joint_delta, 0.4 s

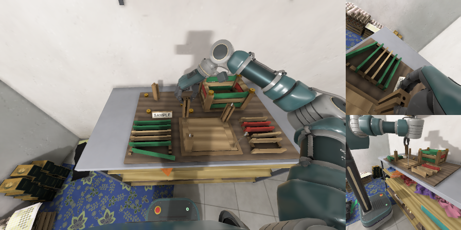R joints 83 46 -71 97 110 -75 -41, 513 -91 995, 0 2 -100, 0 100 2, 23, tips 15 26 124, 24 64 126, 7 65 125, -10 42 56, -22 41 51. Torso joints 640. Base. Camera 130 -29 1358, 63 0 -78, -2 -100 -2

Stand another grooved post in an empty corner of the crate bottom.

R451511482510474555467485t501515496i499493498m500495498r499499501l501499501 T498 B500500500
